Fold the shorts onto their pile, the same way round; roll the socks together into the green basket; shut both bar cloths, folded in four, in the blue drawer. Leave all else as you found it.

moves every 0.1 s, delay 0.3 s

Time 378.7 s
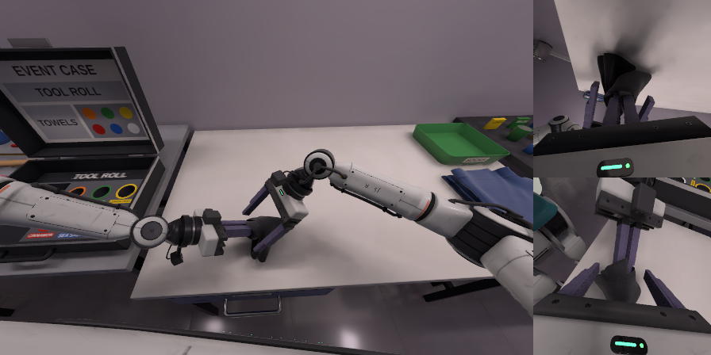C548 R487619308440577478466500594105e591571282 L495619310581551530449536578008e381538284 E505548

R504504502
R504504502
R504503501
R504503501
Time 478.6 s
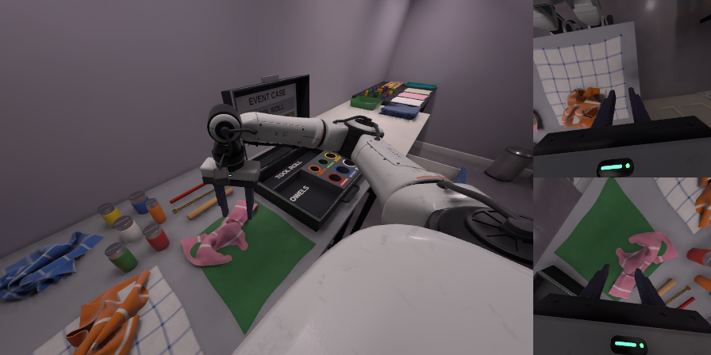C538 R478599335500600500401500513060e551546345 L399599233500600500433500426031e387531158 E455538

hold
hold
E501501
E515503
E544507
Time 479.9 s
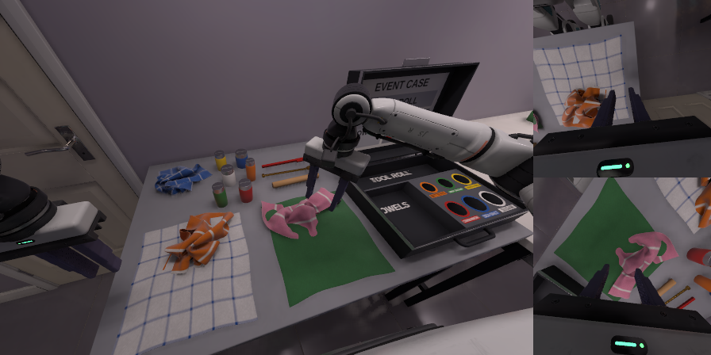C543 R542597329500600500426500568060e608544295 L419597291500600500402500478031e366529237 E490543

hold
hold
hold
hold
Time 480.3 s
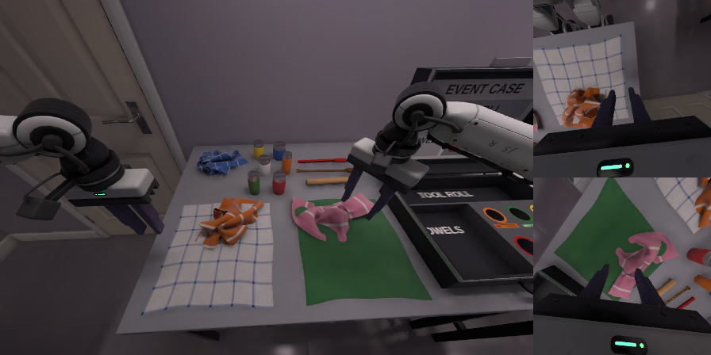C545 R559597320500600500439500579060e618543276 L431597304500600500400500495031e370529260 E500545

R495500502500497500480 L504500503500496500507
R490500505501495500500 L508500505500492500500
R488500506501494499500 L510500506500490500500
R488500506501493499500 L511500507500489500500
R487501506501493499500 L510500507500489500500
R487501507501493500500 L510500507500489500500
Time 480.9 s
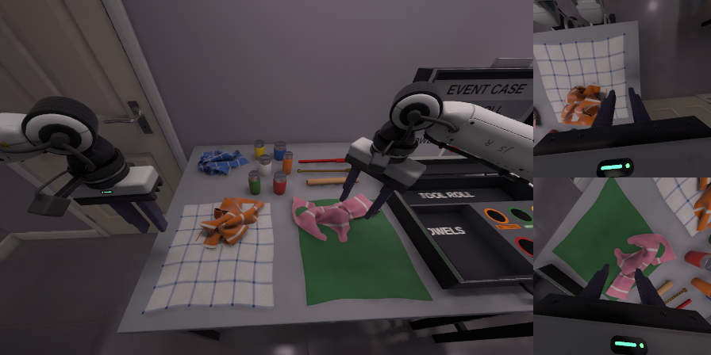C545 R557597321500600501436500577060e617544278 L432597305500600500401500489031e371529262 E500545

R487501507501493500500 L511500507500489500500
R487501507501493499500 L511500507500488500500
R487501507501492499500 L511500508500488500500
R487501507501492500500 L511500509501487500500
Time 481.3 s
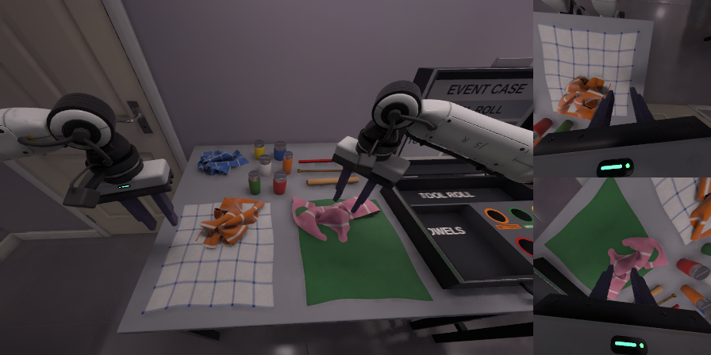C545 R550597324501600502427499569040e611544283 L438597308500600500404500470038e375528269 E500545

R487502507502492500500 L511500508501487500500
R487502508502491499500 L511501508500487499500
R486502509501491499500 L511501509500486499500
R487502509501491500500 L511501510500485500500e512495512
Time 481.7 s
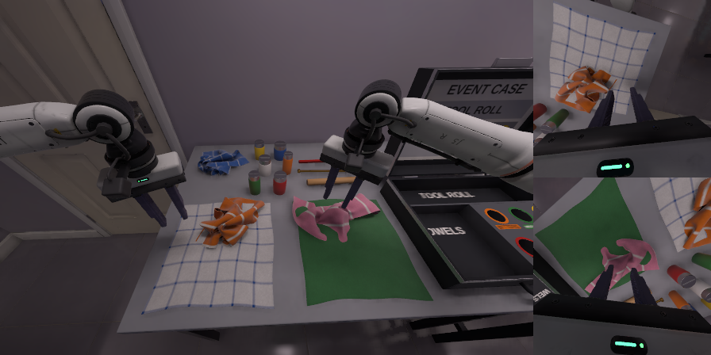C545 R545597327502600503420499560040e606544287 L443597312500600500412500453038e379527274 E500545

R488503508502491500500 L512500510500486500500
R488503508502491499500 L512500509501486500500
R488503509501491499500 L511501509501486500500
R488503509501491499500 L510501509500486500500
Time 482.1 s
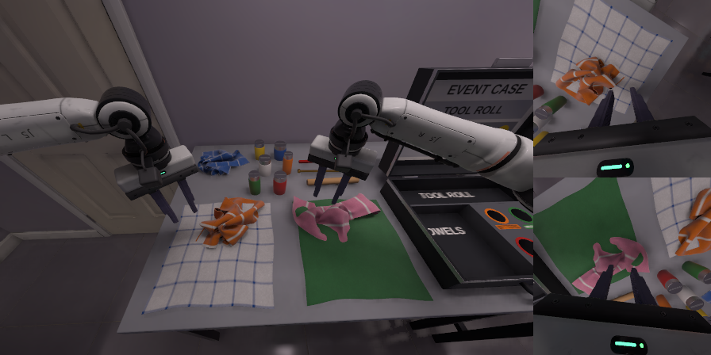C545 R540598330502600505413499549040e602544290 L447597315500600500423500437038e382526277 E500545

R489503508502491500500 L510501509500486500500
R490504508502491500500 L509501509500486500500
R491504508501491499500 L509501509500486500500
R491504507501492499500 L509501508500487499500
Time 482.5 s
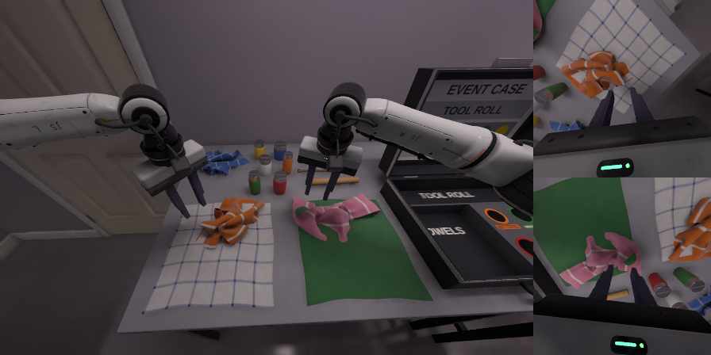C545 R533600335503600508406500535040e596544293 L452597320500600500440500420038e388525283 E500545

R491506507502492500500 L508502508500488499500
R492508507502492500500 L507503508501488500500
R493510507501493500500 L507507508501488500500
R494513507501493500500 L506510507500489500500
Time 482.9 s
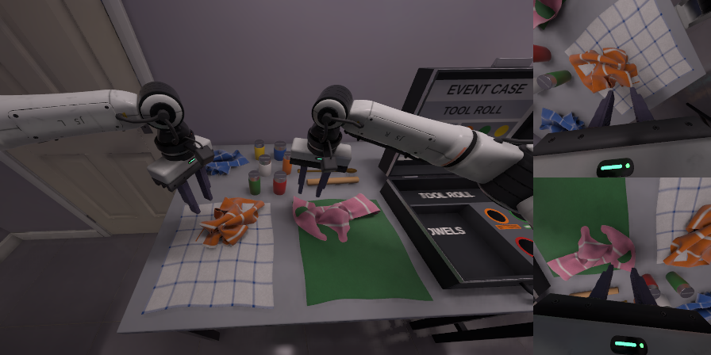C545 R530601337503599510403500524040e593545295 L456598323500600500456500410038e391525286 E500545

R495515506501493500500 L505512507500490500500
R495515506501494500500 L506513507500490500500
R495515506502494500500 L506514507500490500500
R495513506502494500500 L504513507501491500500e506502504
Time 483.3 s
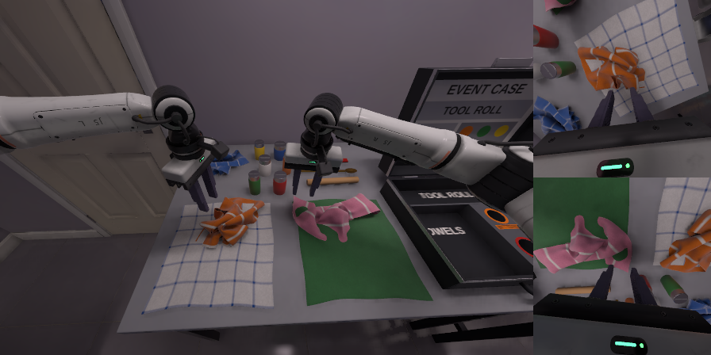C545 R526607341501599512401500511040e590547296 L459601327500600500475500403038e395527289 E500545

R497508503 L502508503501495500500
hold
L500500500
R501500500
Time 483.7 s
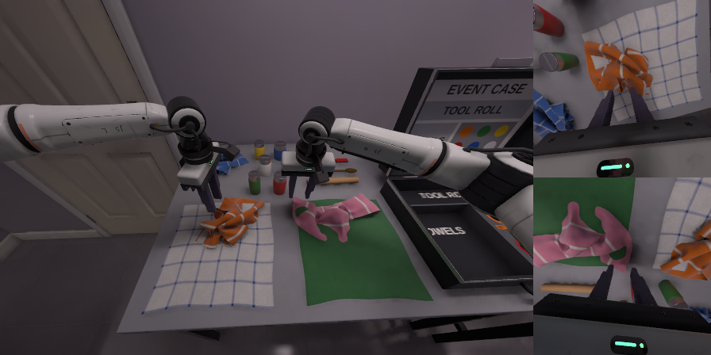C545 R525612343501599514400500503040e589549296 L461607330500600500488500401038e398529291 E500545

hold
hold
R500501500 L500501500
R500503500 L500503500
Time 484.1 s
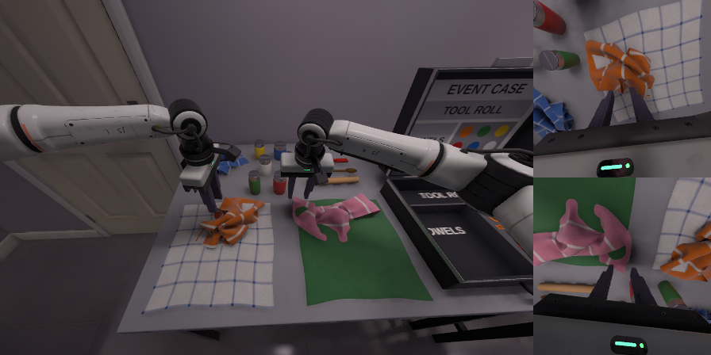C545 R524613343500599514400500502040e589549296 L461607330500600500489500401038e398528291 E500545

R500505501 L500505500
R500506501 L500506500
R500506501 L500506500
R500506501 L500505500
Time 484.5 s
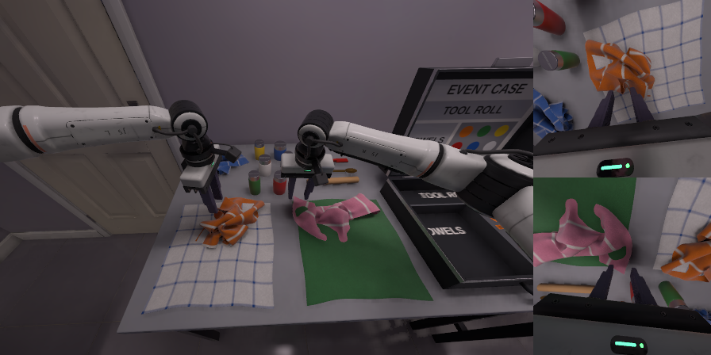C545 R524614344500599514400500502040e589550296 L461608330500600500489500401038e398529291 E500545

R500505500 L500505500
R500505500 L500505500
R500506500 L500505500
R501506501 L500505500
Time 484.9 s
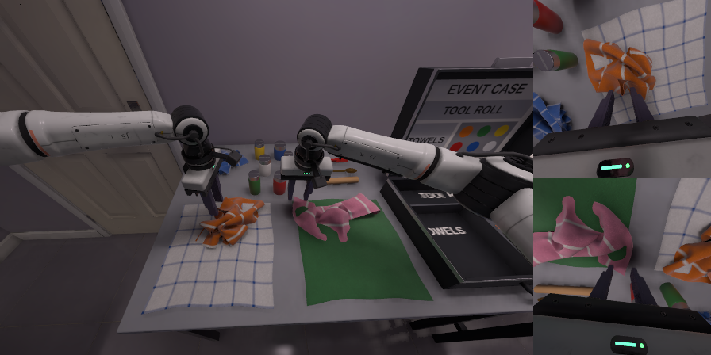C545 R524617344500599514400500502040e589551296 L461611330500600500489500401038e398530291 E500545

R501506501 L500506500
R500506501 L500506500
R500505501 L500505500
R500505501 L501505500
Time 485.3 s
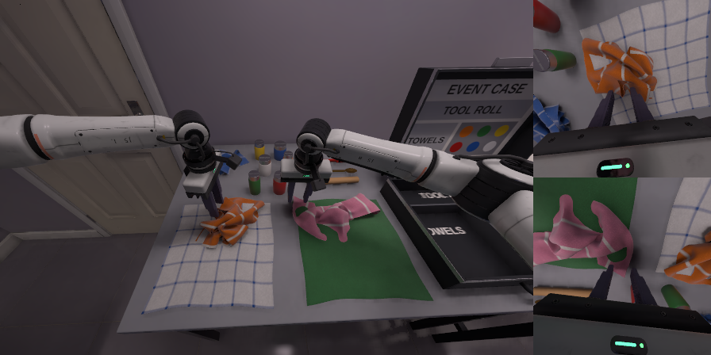C545 R525619344500599514400500502040e589552296 L461613330500600500489500401038e398531291 E500545

R500505500 L501505500
R500506500 L500505500499499499500
R500506501 L500506500
R500505501 L500506500500500500500
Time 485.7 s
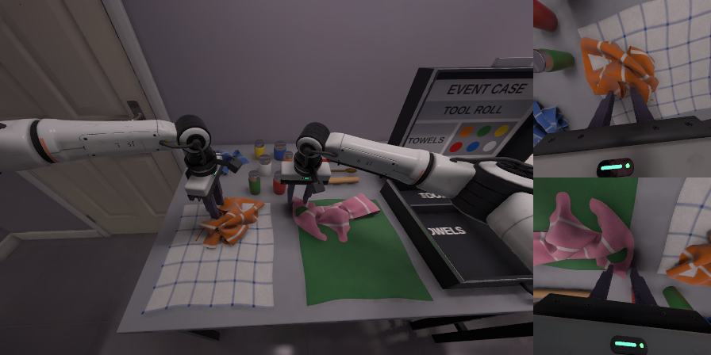C545 R525621344500599514400500502040e588553296 L461615330500600500489500401038e399532292 E500545

R500505500 L500505499
R500506500 L500505499
R500506501 L500506500
hold
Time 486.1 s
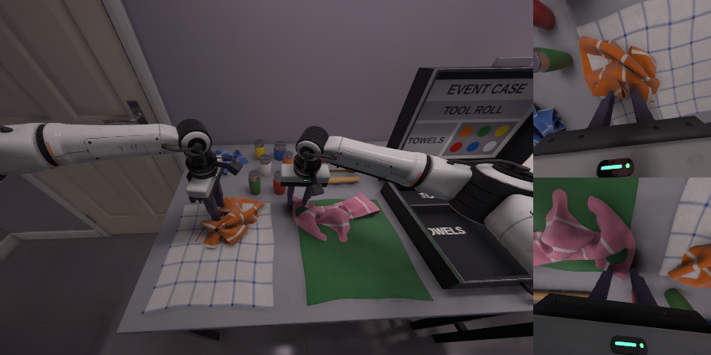C545 R525624345500599514400500502040e588554295 L461618330500600500490500401038e399534292 E500545

hold
L500500500
hold
R501500500500500500480 L500500500500500500482
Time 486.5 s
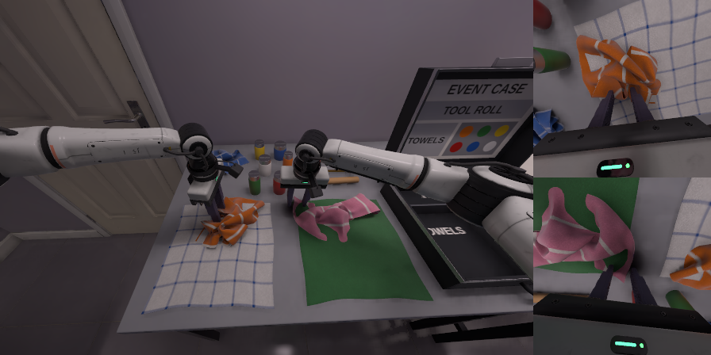C545 R525626345500599514400500502040e588555295 L461619330500600500489500401038e399535292 E500545

R502500500
R503500500
R504500500
R505501500
hold
R501500500
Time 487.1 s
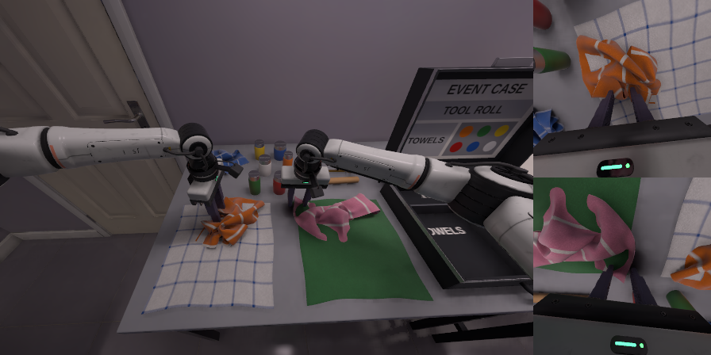C545 R525626345500599514400500502040e589555295 L461619330500600500490500401037e399535292 E500545

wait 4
R501500500500500500490 L500500500500500500490
R502500500500500500490 L500500500500500500490
R503500500500500500490 L500500500500500500490
R502500500
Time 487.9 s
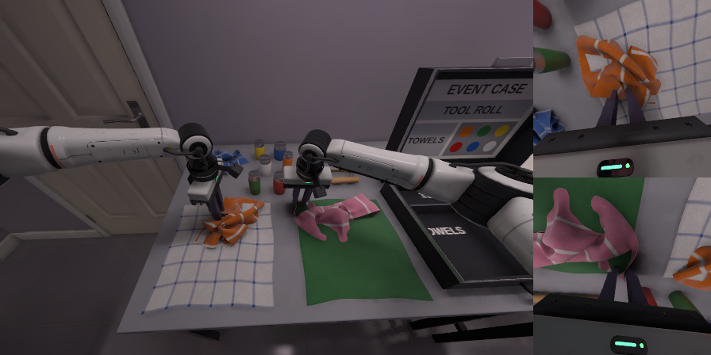C545 R527626345500599514400500502020e590555295 L461619330500600500489500401020e399535292 E500545

R501500500500500500493 L500500500500500500495
R500500500500500500495 L500500500500500500495
R500500500500500500495 L500500500500500500495
R500500500500500500495
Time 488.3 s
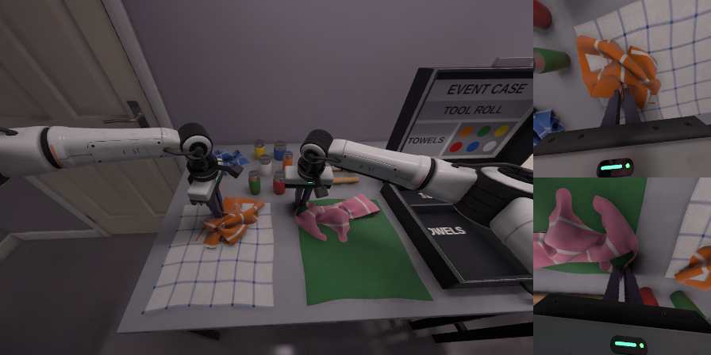C545 R528626345500599514400500502010e590555294 L461619330500600500489500401010e399535292 E500545

hold
hold
hold
hold
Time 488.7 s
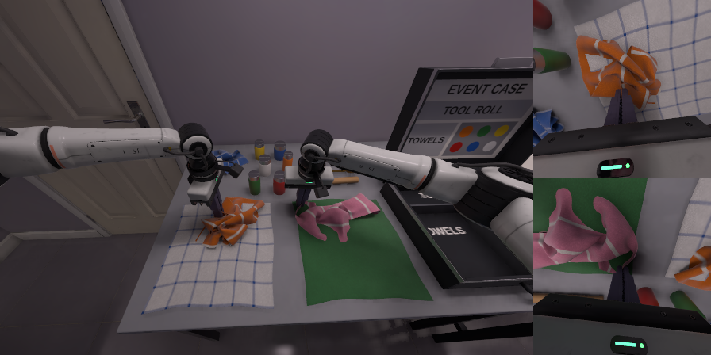C545 R528626345500599514400500502002e590555294 L461619330500600500489500401003e399535292 E500545

hold
R501491499 L500491500
R501482499 L500481500
R502478498 L500476500
R502478498 L500477499
R502477498 L499477499
R502478497 L500477499
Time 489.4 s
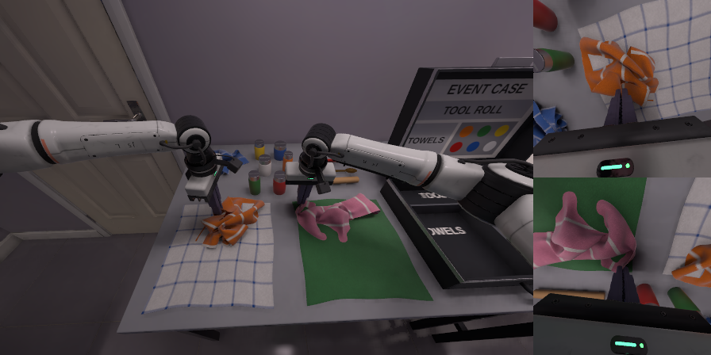C545 R528621345500599514400500502002e591553295 L461614330500600500489500401003e398533292 E500545

R503477497 L500477499
R503476497 L500477498500501500500
R504476497502500500500 L500477498502505501500e499486497
R505476496504500500500 L499477498504508501500e498485496
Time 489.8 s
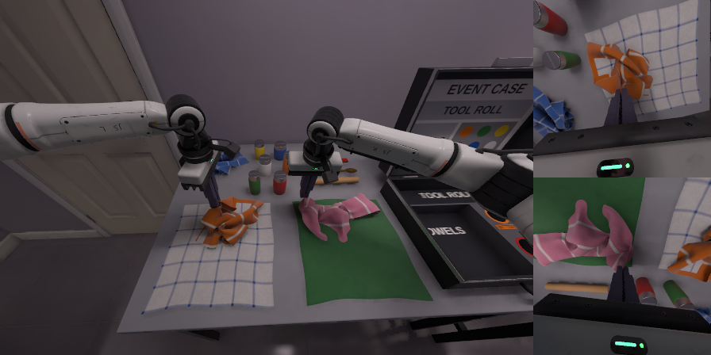C545 R529611343500599514400500502002e593548295 L461604330500600500489500401003e398528291 E500545

R507475495505500500500 L499476497505510501500
R508475494505500500500 L499475497505511501500
R509475493505500500500 L498475496505511502500
R510474493505500500500 L498475496505511502500
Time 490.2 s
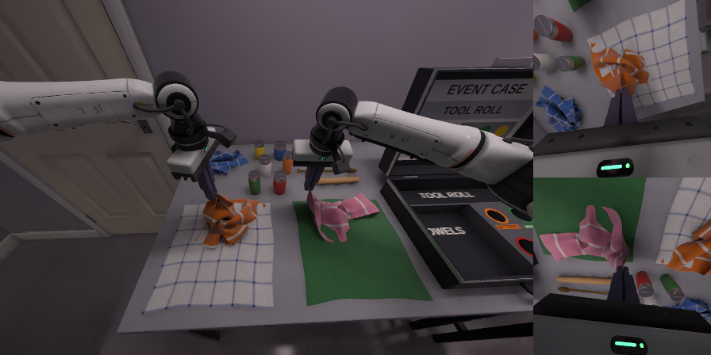C545 R531600342500598519400500502002e596544294 L461594329500600504481504402003e396523289 E500545

R510473492506500500500 L498475496506512502500
R510472492506500499500 L498475495506512502500
R511471492506500499500 L498474495506512501500
R511472492505500500500 L498475496505512501500
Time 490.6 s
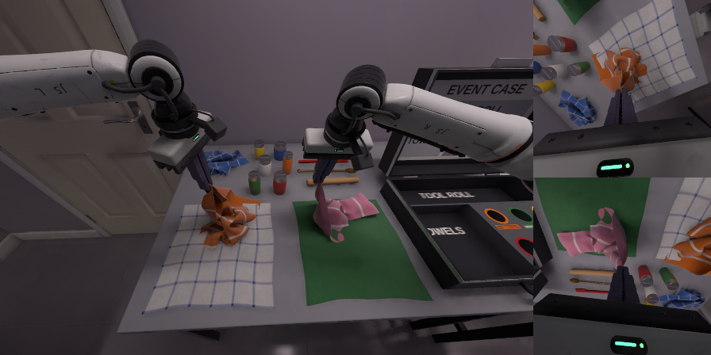C545 R536587338500596528400499502002e603538290 L460581327498599514462513408003e393517285 E500545

R509471492506500500500 L498475496505512502500
R508471492506500500500 L498474497506512503500
R507470492507500500500 L498474498508511504500e497486491
R506470493507500499500 L498475498509509505500
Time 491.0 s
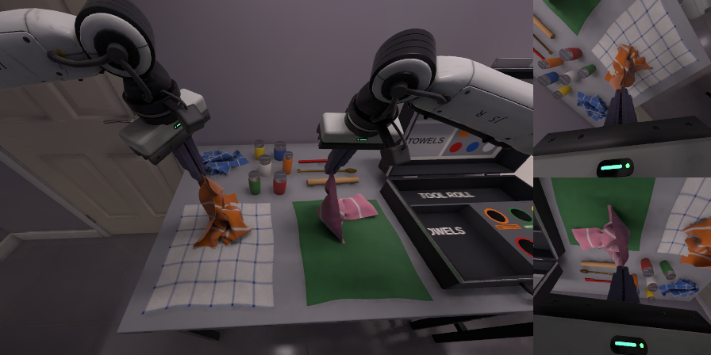C545 R540576335500593536400499502002e607534287 L459571325500598522447519417003e391514282 E500545

R505470493508500499500 L499475498509509505500
R504470494509500500500e506483491 L499475498508509505500
R504470494509500500500e508479488 L498476498508509506500
R504471494508500500500e506483490 L499477499509508506500
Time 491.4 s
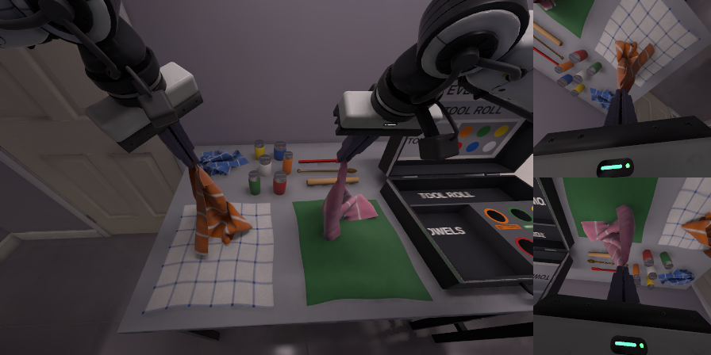C545 R543561331501588548400500502002e611528283 L459558324498593536432525431003e389508278 E500545

R503472495508500500500e503487493 L499477499509508505500
R503472495509500499500e504488493 L498478499508509505500
R503472495509500499500e504485491 L498479498508508505500
R503473495508500500500e504483488 L499479499508507505500
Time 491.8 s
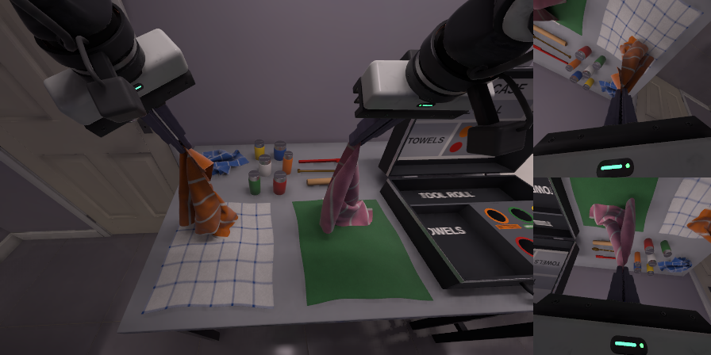C545 R544549329500581558400499502002e613521279 L458549323496588547423527442003e389504276 E500545

R503474495507500500500e504486490 L499480499508508505500
R503475496507500500500e502490493 L499481499507508505500
R501475496507500500500e501490494 L499482499507507504500
R501476496507500500500e501487491 L499483499507507504500
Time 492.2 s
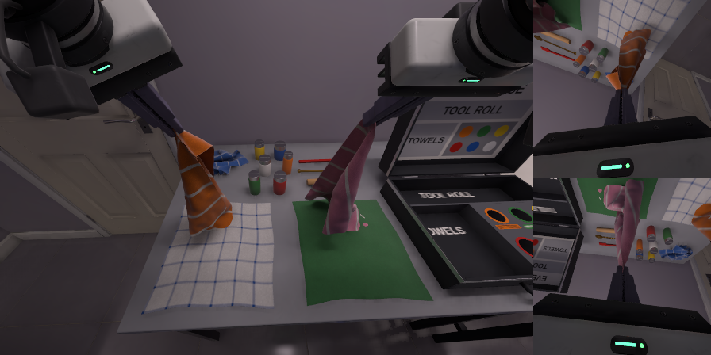C545 R546536327501572569400500502002e615513274 L457539322496581559413527458003e387500271 E500545

R501476496507500500500e502485488 L499482500507507504500
R502477496507500500500e501488490 L499483500506506504500
R501478497507500500500e500492494 L499484500506506504500
R501478497507500500500 L499485500507506504500
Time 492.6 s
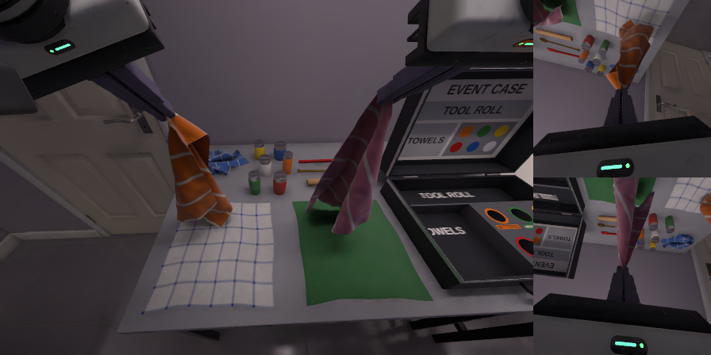C545 R547525325501564577400499501002e616508270 L457531322498574568408525471003e386499268 E500545

R501478497507500499500 L499485500507506504500
R500479497506500499500 L500486500506506504500
R500487498504500500500 L500492500
R500496500 L500497500
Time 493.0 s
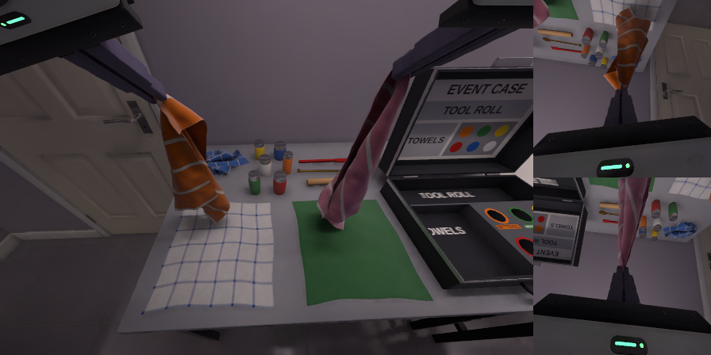C545 R547515323501556583400500501002e616505268 L456524322500566575404521481003e384499265 E500545

hold
hold
hold
B498500497
